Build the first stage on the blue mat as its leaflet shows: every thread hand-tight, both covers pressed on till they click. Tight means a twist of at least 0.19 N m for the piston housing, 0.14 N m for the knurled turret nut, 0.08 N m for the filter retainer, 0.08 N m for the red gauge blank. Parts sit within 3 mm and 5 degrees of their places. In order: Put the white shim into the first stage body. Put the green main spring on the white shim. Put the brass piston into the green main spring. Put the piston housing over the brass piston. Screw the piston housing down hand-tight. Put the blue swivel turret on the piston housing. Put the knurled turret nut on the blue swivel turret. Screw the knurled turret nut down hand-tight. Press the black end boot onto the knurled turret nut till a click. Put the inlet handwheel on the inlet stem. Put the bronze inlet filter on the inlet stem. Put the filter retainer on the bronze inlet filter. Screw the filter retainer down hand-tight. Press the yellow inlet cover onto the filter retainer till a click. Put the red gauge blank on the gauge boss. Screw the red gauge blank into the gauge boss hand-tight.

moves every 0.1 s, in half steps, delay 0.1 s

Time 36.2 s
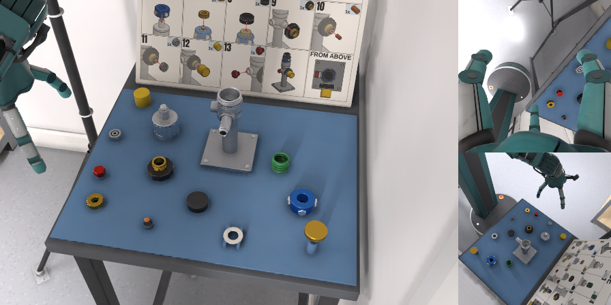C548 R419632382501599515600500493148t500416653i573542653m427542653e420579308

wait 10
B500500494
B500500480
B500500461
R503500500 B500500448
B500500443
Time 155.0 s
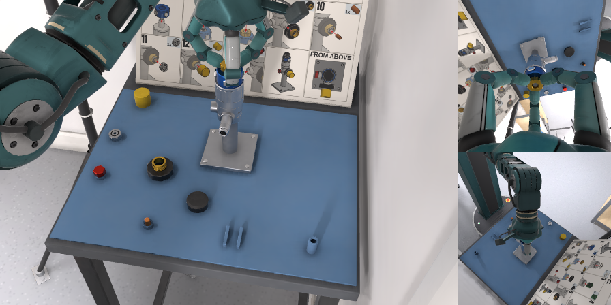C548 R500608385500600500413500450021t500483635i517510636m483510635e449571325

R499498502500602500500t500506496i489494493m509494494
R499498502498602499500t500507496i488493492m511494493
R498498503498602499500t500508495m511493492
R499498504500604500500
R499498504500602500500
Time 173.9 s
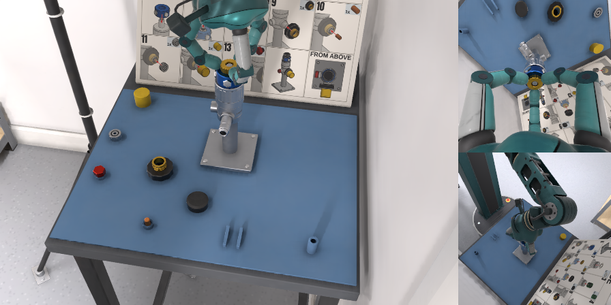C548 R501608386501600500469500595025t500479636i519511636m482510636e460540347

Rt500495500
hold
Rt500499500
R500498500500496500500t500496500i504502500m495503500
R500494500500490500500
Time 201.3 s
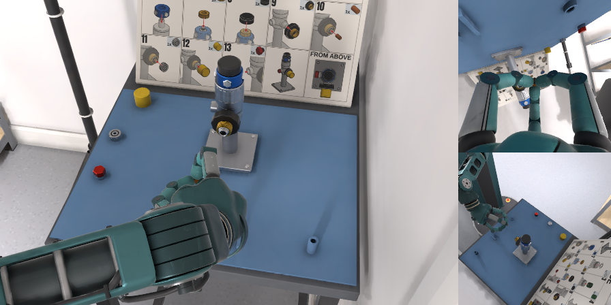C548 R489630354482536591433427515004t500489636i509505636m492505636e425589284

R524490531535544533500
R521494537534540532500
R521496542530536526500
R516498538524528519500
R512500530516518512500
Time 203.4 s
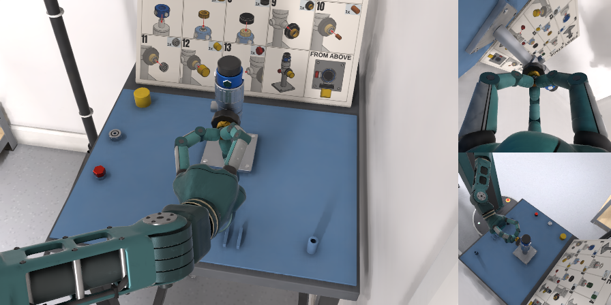C548 R498627372517492598465406498004t500489635i509505636m492505636e428588287

R500500503i497498498m503498498
Ri499499499m501499499
Rt500499500i501500500m499500500
Rt500498500i501501500m499501500
R500500503502500501500t500497500i502501500m498501500
Ri502501500m498501500
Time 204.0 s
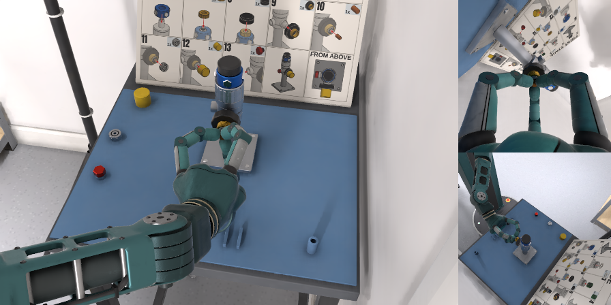C548 R498627372517492598465406498007t500487635i510506635m491505636e428588287

hold
R499500502499500502500i502501500m498501500
R500500500t500499501
R500500497i501501501m498501501
R501500493500500497500
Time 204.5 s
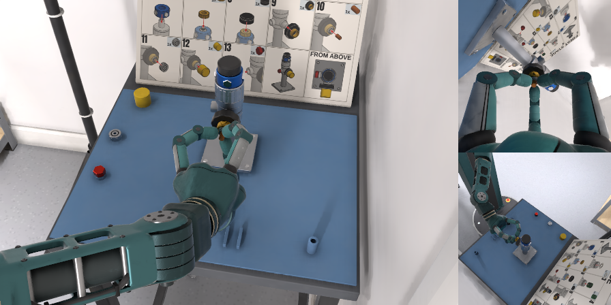C548 R498627372517492598466406498012t500486636i512507636m488507636e428588287

R497500490
R497500490
R498500493
hold
hold
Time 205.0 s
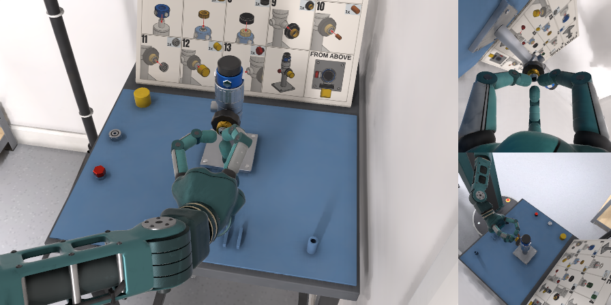C548 R497627370517492598465406499013t500485636i513507637m487507637e427588287

hold
hold
hold
hold
hold
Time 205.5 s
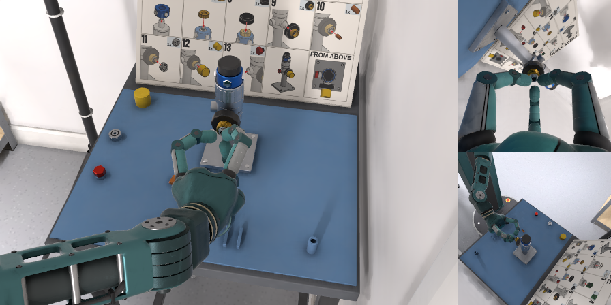C548 R497627370517492598465406499013t500485636i513507637m487507637e427588287

hold
R498498496504504508500t500495501i504502500m496502500
R495498493509510517500
R489498494515520532500
R487498494521528545500t500499500
R484498495525532553500
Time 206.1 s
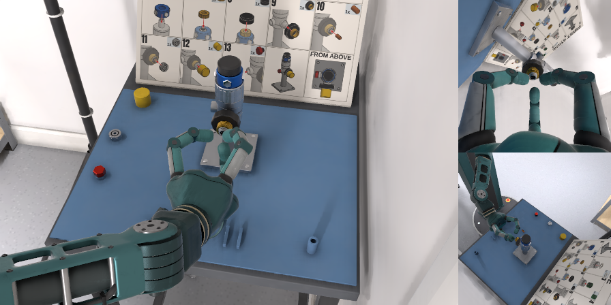C548 R497626369525489596477403495021t500481637i516509637m484509637e424589285

R485496496525532555500
R486498499527532557500
R486498499524534557500
R486498499524534557500
R487498500524534557500
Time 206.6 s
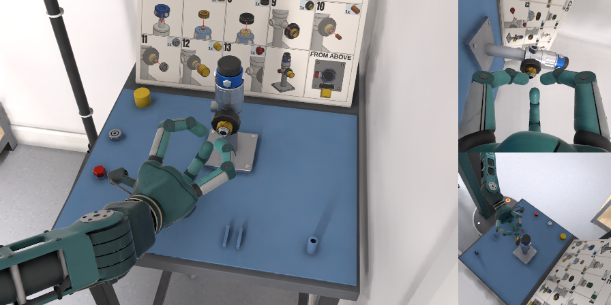C548 R494626368559491580523407472022t500481637i517510637m483510637e415589280

R489500501524532557500
R488500503521532557500
R488500503521534557500
R488502503521536557500
R489504504523536559500
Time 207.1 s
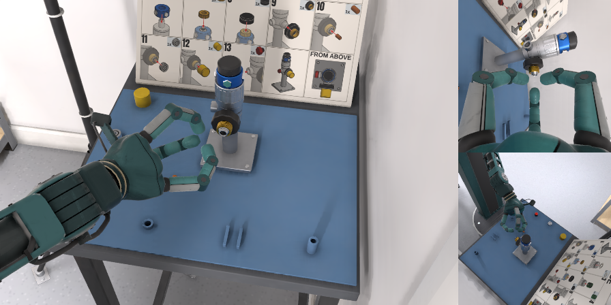C548 R491626368580513558552436444022t500481637i517510637m483510637e413589276

R489504507523534559500
R489504507520534559500
R489506504518534558500
R491508505521536557500
R489510507521536557500
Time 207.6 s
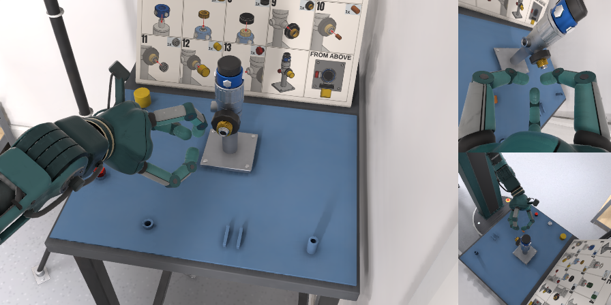C548 R488628369579548538552478418022t500481637i517510637m483510637e415589278

R489510507521534557500
R489512507521534557500
R489516507520534559500
R489518507518536558500
R489522507519536556500
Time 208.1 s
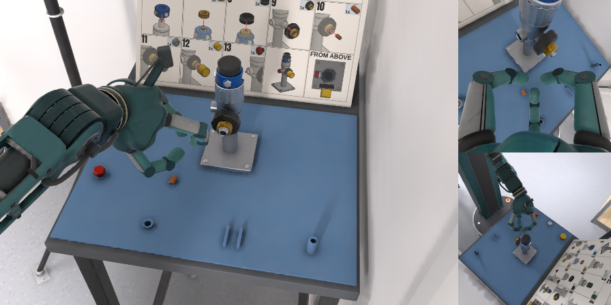C548 R484632370555579528524517404022t500481637i517510637m483510637e419589284

R488528506518536555500
R488534506517536552500
R488538506516536548500
R490538503511528537500
R492532501507518523500
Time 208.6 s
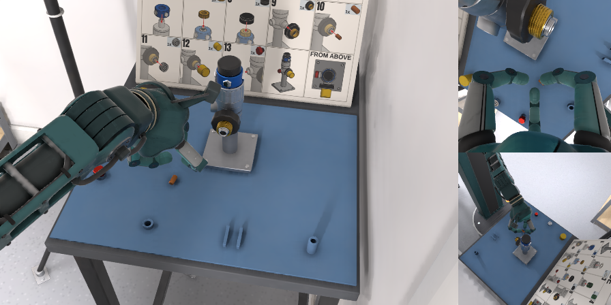C548 R480641372520593529478534408022t500481637i517510637m483510637e423589288

R494524501504510511500
R497516500
hold
hold
hold
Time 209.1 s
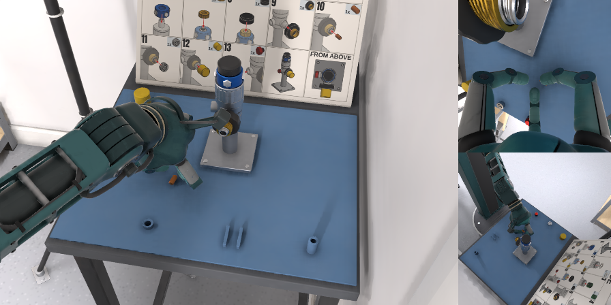C548 R479646373512594532466534412022t500481637i517510637m483510637e424589289

R498508499
R498514499
R500514500
R500508500
R500504500
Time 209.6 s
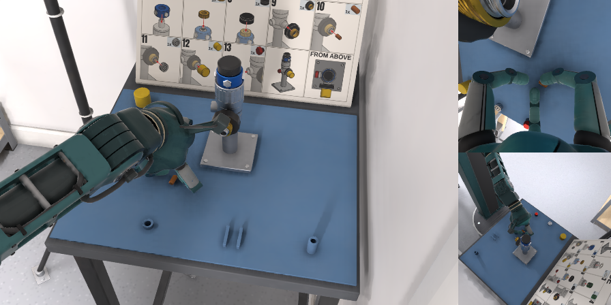C548 R479649372513594531466534412022t500481637i517510637m483510637e424589289

R500502500
hold
hold
R500508500
R500514500502498501500
R500514500
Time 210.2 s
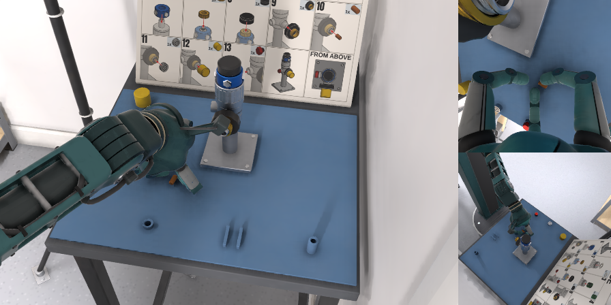C548 R479650372513594532466534412022t500481637i517510637m483510637e424589289

R500512500
hold
hold
Rt500503500i498499501m502499501
Rt500506500i496498501m504498501
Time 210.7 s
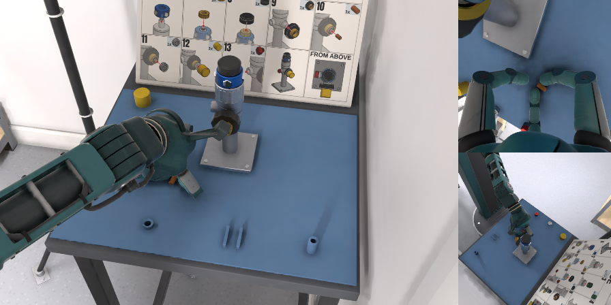C548 R479652372512594532467535412022t500481637i516509636m484509636e424589289

Rm504498500
Rt500505500i496498500m504497500
Rt500504500i496497500m504497500
Rt500504500i496498500m504498500
Rt500505500i496498500m504498500
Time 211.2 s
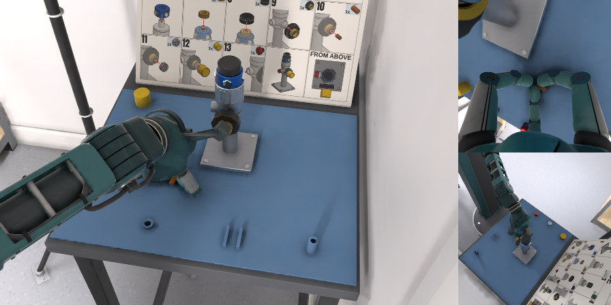C548 R479652372512594532467534412009t500488637i511507636m489507636e424589289

R498504499t500505500i501500500m499500500
Rt500505500
Rt500500499i497498498m503498498
Rt500501497i494497496m506497496
Rt500502496i492496495m508495495
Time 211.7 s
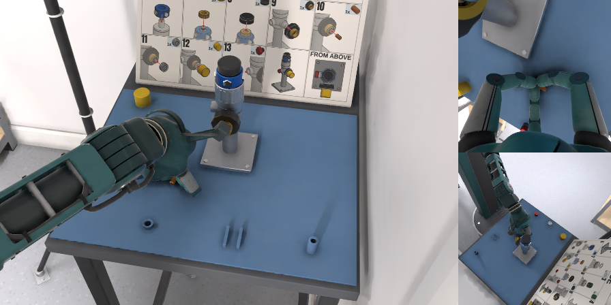C548 R479652372512594532467534412004t500494637i511506636m489506636e424589289

hold
Rt500500499i495497497m505497497
Rt500498501i497498499m503499499
Ri498499499
Rt500496501i500500499m500500499
Rt500492501i504502500m496502500
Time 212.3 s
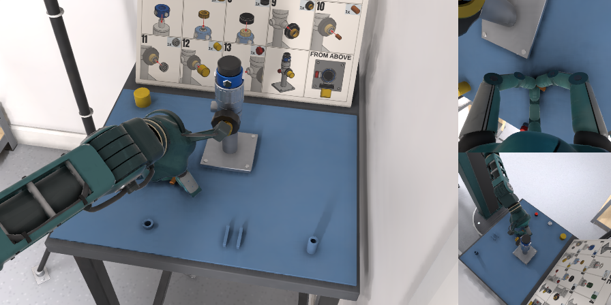C548 R479652372512594532467534412003t500493635i510506636m490506636e424589289

Rt500489501i506504500m493504500
R500502500500498500500t500491501i507504501m493504501
Ri506504502m493504502
Ri505503502
Ri505503503m495503503
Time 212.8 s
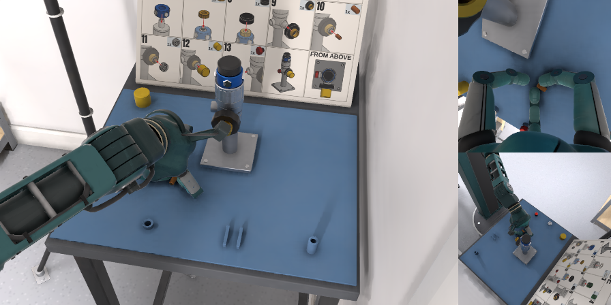C548 R479652372512594532468534412019t500481636i515509635m485509635e424589289

hold
hold
R498492499i504502503
R497482500m496502503
R496476502497496500500i501501501m499501501
R491478498493492499500i498499499m502499499
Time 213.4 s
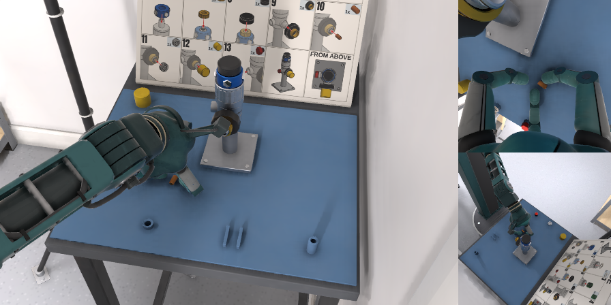C548 R478649372512594532468534412027t500480637i519511638m480511638e424589289

R479474494483482499500
R469472491473470502500i498499499m502499499
R469472491468458502500
R476476491468450505500
R486484492473444505500
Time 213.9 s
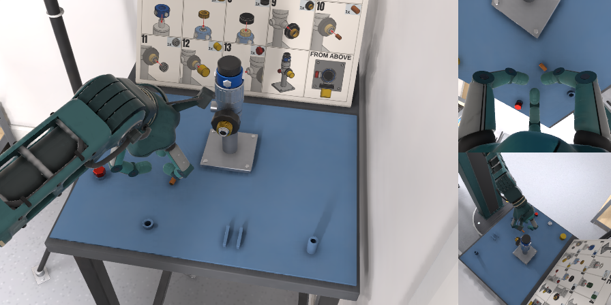C548 R472643370505599514493514401023t500480637i517510637m483510637e426588292

R496492492479440504500
R508504493483440505500
R518510494488442506500
R525518494495446503500
R528524494502452501500
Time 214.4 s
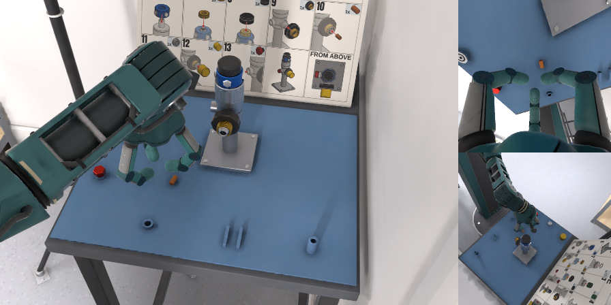C548 R474644367499600498549499413023t500480637i517510637m483510637e438584304

R519524495503468500500
R508518496501482498500
R501514498
R501508498500498500500
hold
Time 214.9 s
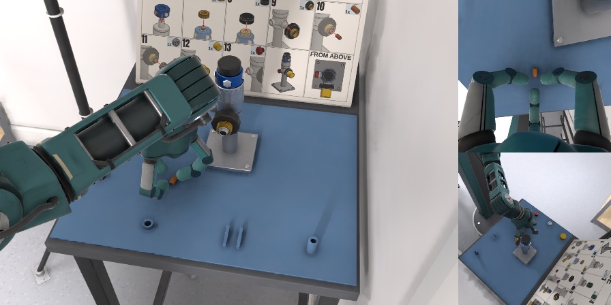C548 R476648366499600500563500422023t500480637i517510637m483510637e442582306

hold
R502512501501500498500
R502524501
R500524500
R499518502
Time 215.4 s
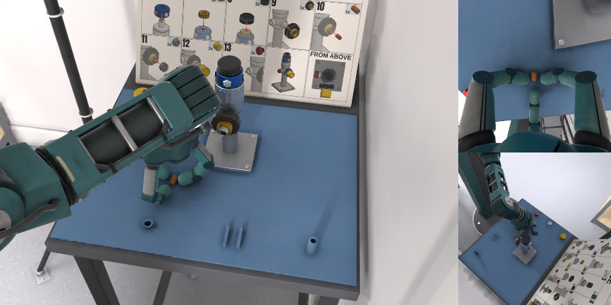C548 R477652366500600500563500422023t500480637i517510637m483510637e442582306

R500510500
R500506500
Rm501499500
Ri499500500
Rt500502500i498499500m502499500
Rt500504500i496498500m504498500
Rt500504500
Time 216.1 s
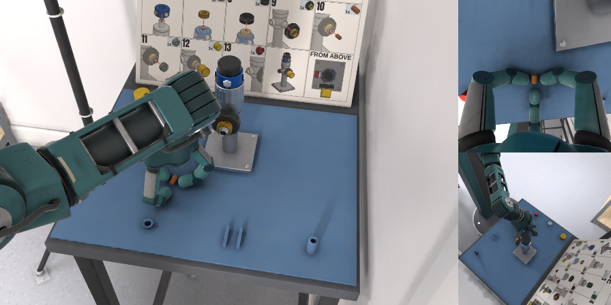C548 R477653366500600500563500422022t500481636i517510636m483510636e442582307

Rt500504500i496498500m504498500
Rt500504500i496498500m504498500
R498504499i496498501m504498501
Rt500504501i496498501m504498501
Rt500504501i496498501m504498501
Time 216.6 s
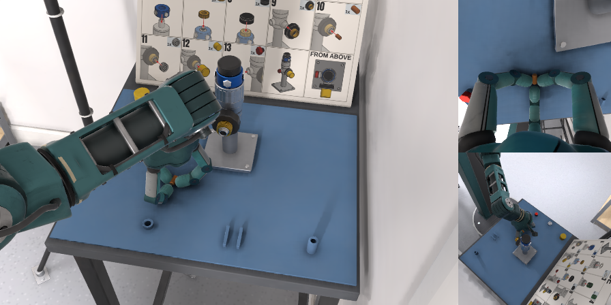C548 R477653367500600500563500422010t500487636i512507636m488507636e442582307

Rt500499500i499500500m504498500
Rm505497500
Rm505497500
Rt500502499i498499499m501500499
Rt500504498i495497497m502499497
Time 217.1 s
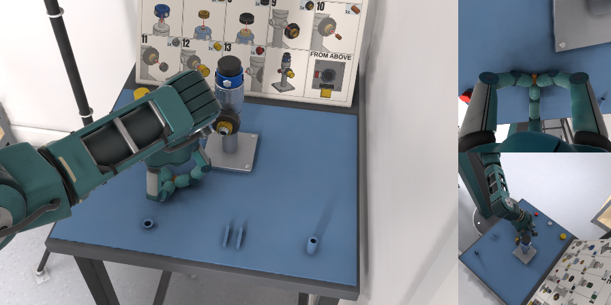C548 R477653367500600500563500422005t500487636i511506636m494504637e442582307

Rt500506497i493496495m504498495
Rm505497496
Ri493496496
hold
hold
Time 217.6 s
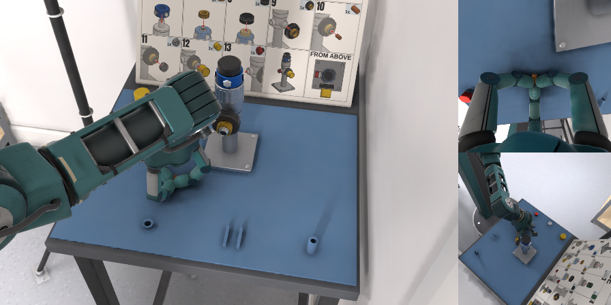C548 R477653367500600500563500422002t500489635i510506636m495503634e442582307

R498494499m503498498
R498486499
R500482500i494497496m502499498
R498484499t500503498i495498497m501500499
hold
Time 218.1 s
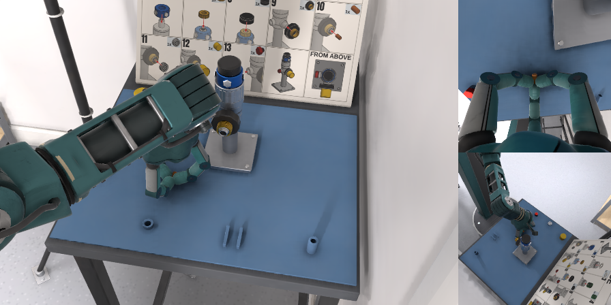C548 R476650366500600500563500422002t500489636i509505636m495503635e442582306

hold
Rm502499499
hold
R502498501
R502490497499500494500
R508480493497498488500
R517468485493494477500
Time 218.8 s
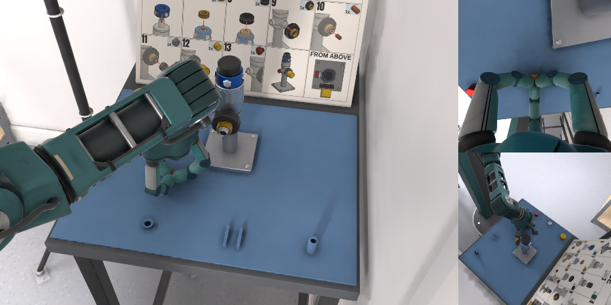C548 R477649366502600500563499422002t500489636i509505636m494503635e441582306

R528456481490490464500
R535450482488488454500i495498496m502500499
R541450487485488448500t500504498i494498496m502499499
R545452492485490448500t500504497i493497495m503499498
R545458498485490448500t500505497i492497495m504499498
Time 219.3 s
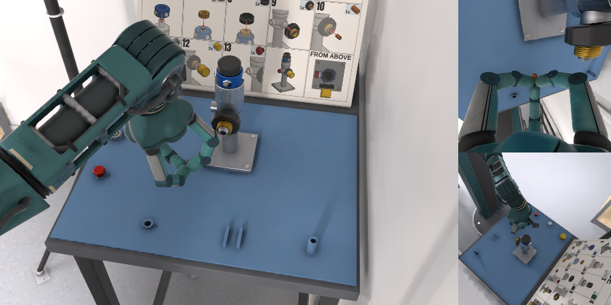C548 R487636362540591492563466430002t500489636i509505636m494503635e434585303

R543466506486490453500i492497495
R538474513487492462500i492497494m503499498
R527484514491494475500t500504497i493498495m502500499
R516494515494496488500t500503498i494498496m501500500
R509500512i494498496m501500500
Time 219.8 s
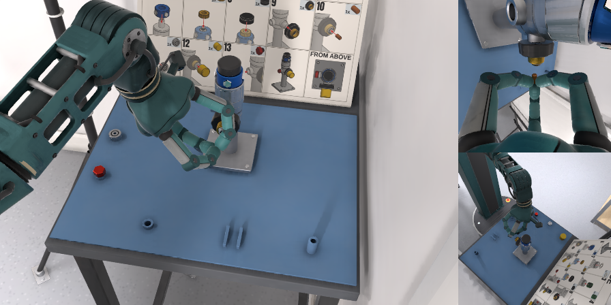C548 R497628363568572487552440439002t500489636i509505636m495503635e432585305

R504500508500500497500i494498496
R499500504i494498496m501500499
Ri494498496m501500499
Ri494499496
Ri494499496m502500499
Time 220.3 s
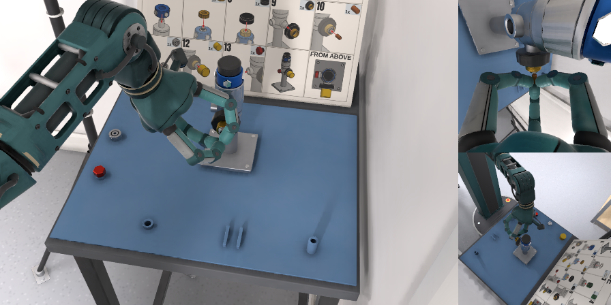C548 R498628365570570487551438440002t500489636i509505636m494503635e433584306

Ri494499496
R500502500i494499496
R499502502i494499496
R499502504i494499496
Ri494499496
R500500503i494499496
Ri494499496
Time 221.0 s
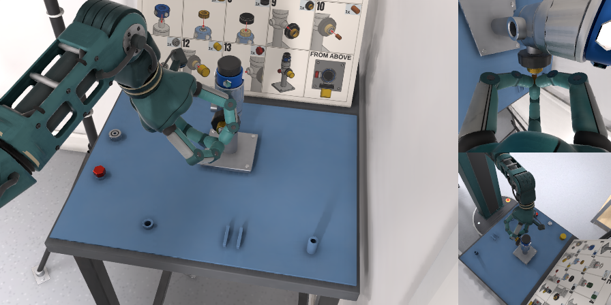C548 R498629366570570487551438440002t500489636i509505636m494503635e433584307

Ri494499496
Ri494499496
Ri494499496
R500498500i494499496
R500498503i494499496
R501498506i494499496
R501500506i494499496
R501500506i494499496m502500499
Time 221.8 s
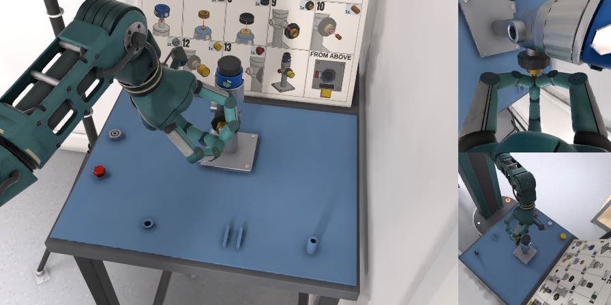C548 R498628367570570487551438440002t500489636i509505636m494503635e433584307

R501500506i494499496m502500499
R501500506i494499496m502500499
R501500506i494499496m502500499
Ri494499496m502500499
R500500503i494499496m502500499
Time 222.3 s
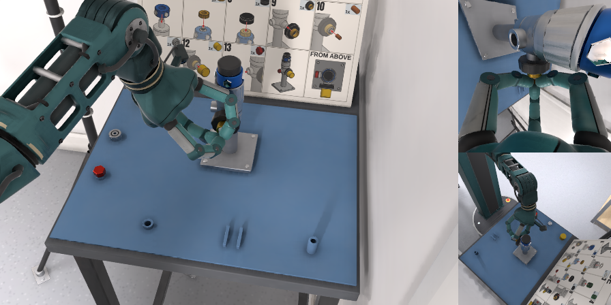C548 R498628368570570487551438440002t500489636i509505636m494503635e434583308

Ri494499496m502500499
Ri494499496m502500499
Ri494499496m502500499
R500500500499500492500i494499496m502500499
R500500500496500482500i494499496m502500499
R498502499494500475500i494499496m502500499
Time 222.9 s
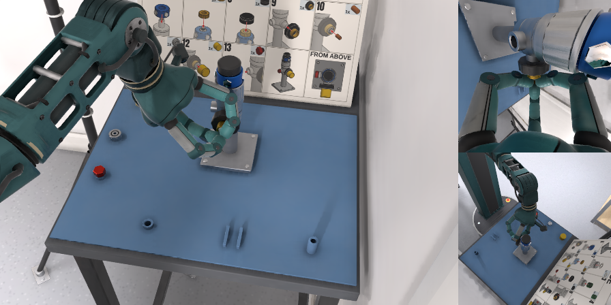C548 R499628368571569487550437440002t500489636i509505636m494503635e433583308

R497502500494500469500i494499496m502500499
R499502502494498465500i494499496m502500499
R499502502494498462500i494499496m502500499
R500502500494500462500i494499496m502500499
R500502500493500464500i494499496m502500499
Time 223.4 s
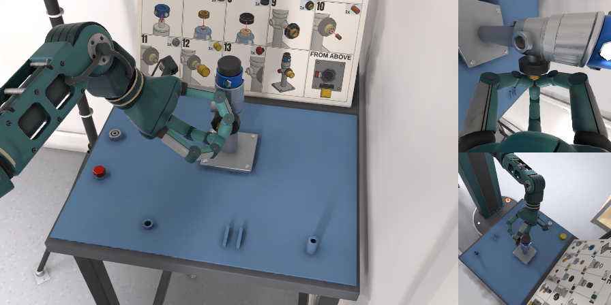C548 R499628368588545484529422444002t500489636i509505636m494503635e428585307

R500502500493500464500i494499496m502500499
R500502500494500465500i494499496m502500499
R500502500495500468500i494499496m502500499
R500500500495500471500i494499496m502500499
R500500500496500476500i494499496m502500499
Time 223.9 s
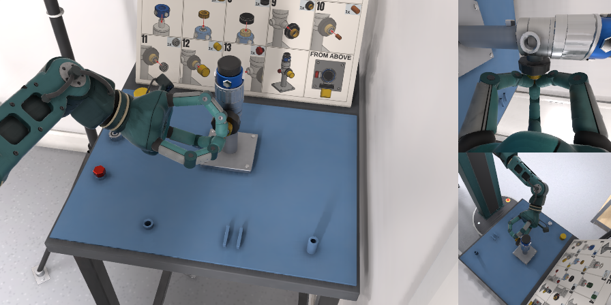C548 R499627368598513482502414449002t500489636i510506636m494503635e426584309

R499500502497500485500i494499496m502500499
R499500502498500493500i494499496m502500499
R500500503i494499496m502500499
Ri494499496m502500499
Ri494499496m502500499
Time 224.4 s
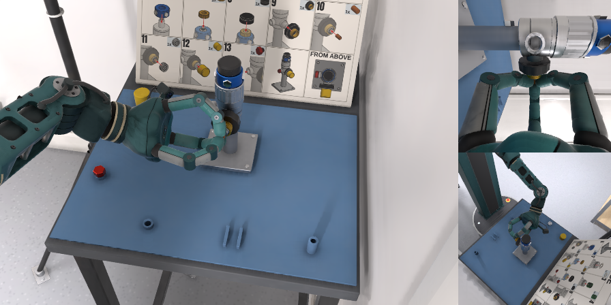C548 R499627368598500482491413451002t500489636i510505636m494503635e426583313

R502500504i493499496m503499499
Rt500504497i492498495m503499498
Rt500505497i492498495m504499498
Ri492498495m504499498
Rt500503498i494499496m503499499
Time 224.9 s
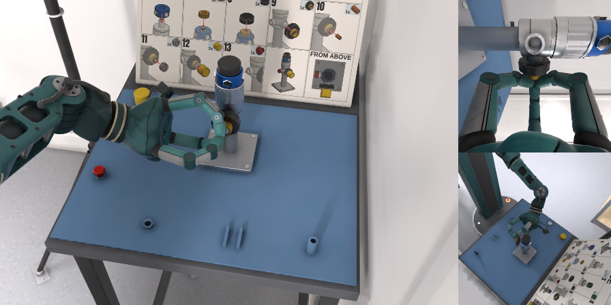C548 R499627368598500482491413451002t500489635i509505636m495503635e426583313

Rt500501500i498499499m501500500
Rt500499500i501500500m499500500
Rt500498500i501501500m498501500
Rt500498500i502501500
R502500501t500497500i502501500m497501500
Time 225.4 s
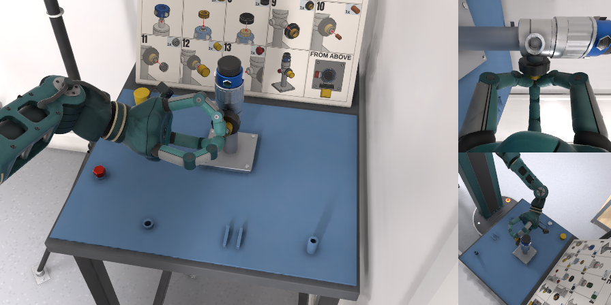C548 R499627368598500482491413451004t500488636i510506636m494503636e426583313

Rt500497500i503502500
Rt500497500
Ri503501500
hold
hold
